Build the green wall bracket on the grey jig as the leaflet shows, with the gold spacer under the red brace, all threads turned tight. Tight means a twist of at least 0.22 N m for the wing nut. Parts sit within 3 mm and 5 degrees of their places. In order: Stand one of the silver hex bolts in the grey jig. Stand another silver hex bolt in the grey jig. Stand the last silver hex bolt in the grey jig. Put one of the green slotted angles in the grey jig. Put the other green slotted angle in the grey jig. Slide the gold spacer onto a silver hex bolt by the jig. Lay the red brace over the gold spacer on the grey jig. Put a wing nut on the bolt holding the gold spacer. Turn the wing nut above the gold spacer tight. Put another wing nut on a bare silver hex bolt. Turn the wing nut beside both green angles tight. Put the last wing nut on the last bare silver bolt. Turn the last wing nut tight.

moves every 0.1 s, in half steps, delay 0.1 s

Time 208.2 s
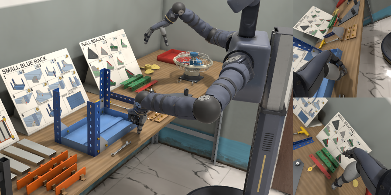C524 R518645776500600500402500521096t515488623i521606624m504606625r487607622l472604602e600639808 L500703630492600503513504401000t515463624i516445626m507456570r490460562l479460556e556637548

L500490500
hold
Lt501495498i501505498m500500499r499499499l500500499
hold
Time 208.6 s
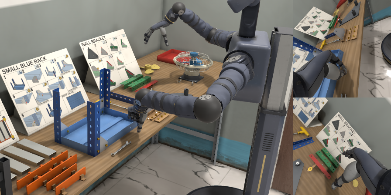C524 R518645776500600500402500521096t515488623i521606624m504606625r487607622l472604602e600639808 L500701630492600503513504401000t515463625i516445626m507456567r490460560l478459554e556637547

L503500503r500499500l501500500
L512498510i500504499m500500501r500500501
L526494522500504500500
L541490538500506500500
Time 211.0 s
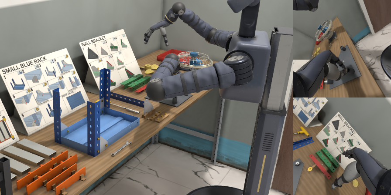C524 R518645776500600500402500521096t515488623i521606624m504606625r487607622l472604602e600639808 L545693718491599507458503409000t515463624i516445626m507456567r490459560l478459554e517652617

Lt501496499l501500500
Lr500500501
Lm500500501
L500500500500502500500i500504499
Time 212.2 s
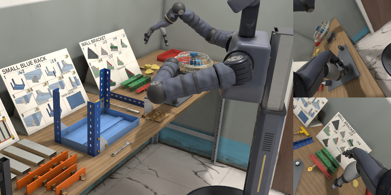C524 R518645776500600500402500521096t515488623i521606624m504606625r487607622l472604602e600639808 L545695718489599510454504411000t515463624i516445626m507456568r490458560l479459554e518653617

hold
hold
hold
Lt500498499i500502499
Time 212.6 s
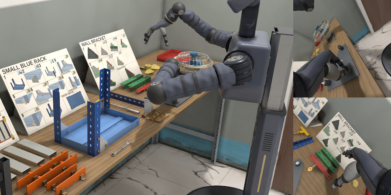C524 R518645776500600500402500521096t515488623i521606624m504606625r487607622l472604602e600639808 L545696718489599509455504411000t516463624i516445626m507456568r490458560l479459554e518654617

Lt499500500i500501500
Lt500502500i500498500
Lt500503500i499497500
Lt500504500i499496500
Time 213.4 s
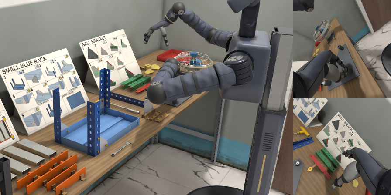C524 R518645776500600500402500521096t515488623i521606624m504606625r487607622l472604602e600639808 L545696718489599510454504411007t515469624i515438626m507456570r490459561l479460555e518654617

Lm500500502l501501502
L501492498m499500502r500500502l500500502
L501478498m499500502r500500502
L498472499l500500501
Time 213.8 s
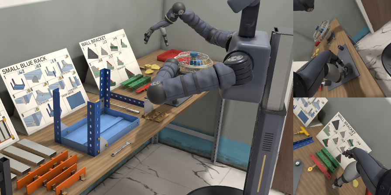C524 R518645776500600500402500521096t515488623i521606624m504606625r487607622l472604602e600639808 L545696718489599510454504411008t515470624i515436626m507456572r490459564l479461559e518653617

L500474500m500500502r500501501
L500482500
hold
hold
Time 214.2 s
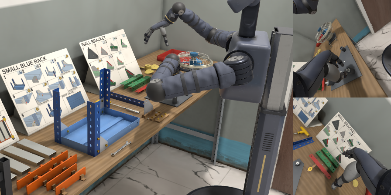C524 R518645776500600500402500521096t515488623i521606624m504606625r487607622l472604602e600639808 L545691718489599510455504411008t515470624i515436626m506456574r490459566l478461560e517651617

hold
L500486500
L500470500
L500460500
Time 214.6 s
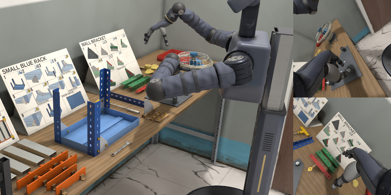C524 R518645776500600500402500521096t515488623i521606624m504606625r487607622l472604602e600639808 L545688718489599509455504411008t515470624i515436626m506456574r490460566l478461560e516649617

L500462500
L501468498
L500478500
L500488500
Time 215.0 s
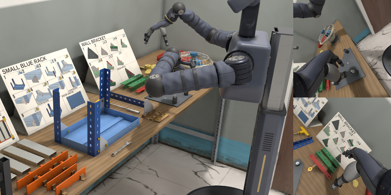C524 R518645776500600500402500521096t515488623i521606624m504606625r487607622l472604602e600639808 L545681718489599510455504411008t515470624i515436626m506456574r490460566l478461560e515646618

hold
hold
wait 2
R500502497498500499500
R501504493496498499500
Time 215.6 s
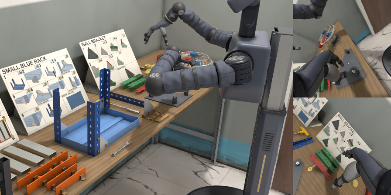C524 R518645776500600500402500521096t515488623i521606624m504606625r487607622l472604602e600639808 L545680718489599510454504411008t515470624i515436626m506456574r490460566l478461560e515645618

R500506487491498498500
R503508481487496497500
R504510477484496494500e506498502
R505510473481496494500e506494502
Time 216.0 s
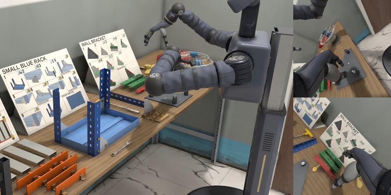C524 R519647772503600491402505519096t515488623i521606624m504606625r487607622l472604602e600639808 L545680718489599509454504411008t515470624i515436626m506456574r490460566l478461560e515645618

R504510467477496493500e504498501 Le499494502
R507512461474494491500e504504501
R509510458469494490500e503502500
R510506454465496489500e504498501
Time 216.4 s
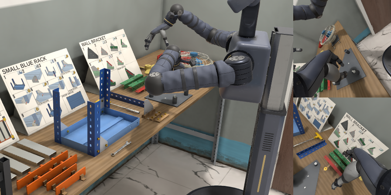C524 R520649763510596473402514513096t515488623i521606624m504606625r487607622l472604602e601639809 L545680718489599509455504411008t515470624i515436626m506456574r490460566l478461560e515644618

R513502451461496488500e509498502
R513498448458498485500e504498501
R514492446453500481500e504500501
R516484448450500481500e509500502
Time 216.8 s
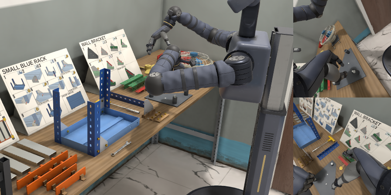C524 R524648751521581445404528505096t515488623i521606624m504606625r487607622l472604602e602639809 L545680718489599509455504411008t515470624i515436626m506456574r490460566l478461560e515645618

R514476449446502480500e507500501
R512468452444504476500e509502502
R508460457441506474500e509500502
R504450464438510471500e507500501
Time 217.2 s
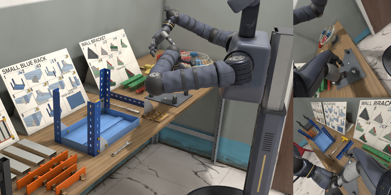C524 R527640740530548418410543493096t515488623i521606624m504606625r487607622l472604602e603639809 L545680718489599509455504411008t515470624i515436626m506456574r490460566l478461560e515645618

R499444473435512468500e512502502
R492436485433514467500e512502502
R484432497432516463500e512502502
R475430511432516460500e509498502
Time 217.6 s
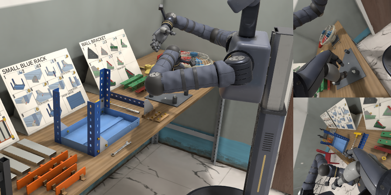C524 R525625735526496403421557477096t515488623i521606624m504606625r487607622l472604602e606639810 L545680718489599509454504411008t515470624i515436626m506456574r490460566l478461560e515645618

R465430526428518458500e507502501
R457432542427520456500e512500502
R449442559427520453500e512500502
R442450571425522449500e507500501
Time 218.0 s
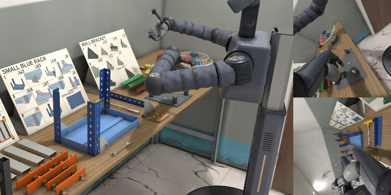C524 R516611742507448415435562457096t515488623i521606624m504606625r487607622l472604602e607639810 L545680718489599510455504411008t515470624i515436626m506456574r490460566l478461560e515645618

R433464579423520442500e507502501
R421478572416516429500e500500500
R412498548411510414500e486496498
R414520508413500408500e474494496
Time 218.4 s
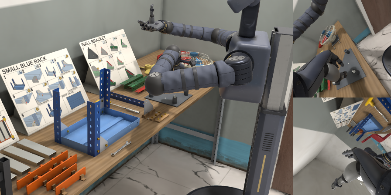C524 R496603761456417465460553425096t515488623i521606624m504606625r487607622l472604602e607639810 L545680718489599509455504411008t515470624i515436626m506456574r490460566l478461560e515645618

R424536475420494409500e467488496
R437542460428492412500e465488494
R447542460429496416500
R456534478433506422500
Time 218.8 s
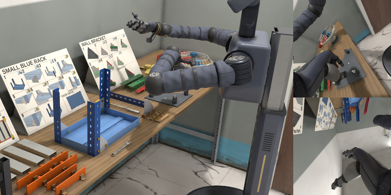C524 R480613756412453502488519403096t515488623i521606624m504606625r487607622l472604602e600637809 L545680718489599509454504411008t515470624i515436626m506456574r490460566l478461560e515644618

R463522500436514430500
R471510522440522441500e478496495
R480502538443528449500
R488498545445530453500
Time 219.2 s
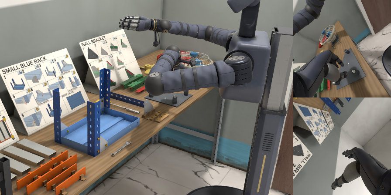C524 R473618761403503526474482405096t515488623i521606624m504606625r487607622l472604602e595636807 L545680718489599509455504411008t515470624i515436626m506456574r490460566l478461560e515645618

R498498546447530457500
R505502541447532460500
R513506534447530463500e487510494
R518510531449528464500e485512493
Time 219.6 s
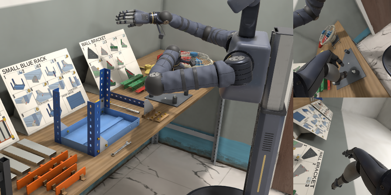C524 R474620770418543537446460426096t515488623i521606624m504606625r487607622l472604602e592636806 L545680718489599510454504411008t515470624i515436626m506456574r490460566l478461560e515645618

R522518529453528463500
R525524526456528462500
R526526525459526462500
R529532522463524460500e490496497
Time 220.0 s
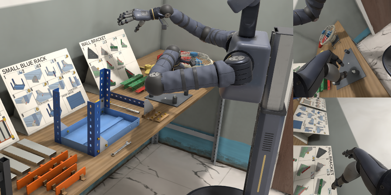C524 R480626776441575531422458454096t515488623i521606624m504606625r487607622l472604602e590636806 L545680718489599509454504411008t515470624i515436626m506456574r490460566l478461560e515645618

R533534517467520462500
R535534514470518461500
R535530511471516463500
R535526506474514465500
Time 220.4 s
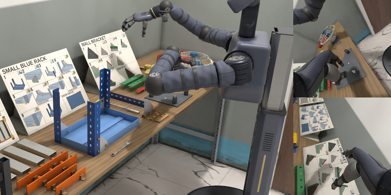C524 R489634779469593517407474474096t515488623i521606624m504606625r487607622l472604602e589635805 L545680718489599509455504411008t515470624i515436626m506456574r490460566l478461560e515645618

R533522504480512468500
R531516503482510472500
R527512502485508477500
R523508501488506480500
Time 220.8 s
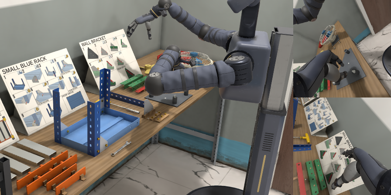C524 R496638779490599505402491484096t515488623i521606624m504606625r487607622l472604602e588634805 L545680718489599509455504411008t515470624i515436626m506456574r490460566l478461560e515645618

R518506500490504484500
R514504499492504488500
R511504499496502492500
hold
